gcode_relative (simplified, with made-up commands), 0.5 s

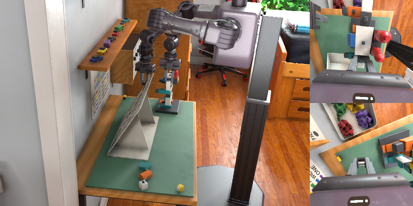R 550 -100 129, 0 0 -100, -100 6 0, 24. L 378 -22 207, 0 1 -100, -98 -18 0, 23. Base. Camera -101 1713 954, 27 -85 -45, -94 -33 4

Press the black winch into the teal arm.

T1 G91 G1 X0.0 Y0.0 Z0.0 A0.0 B0.0 C0.0 S17.9
T2 G91 G1 X-0.6 Y0.1 Z1.3 A-0.1 B-0.1 C0.0 S34.2
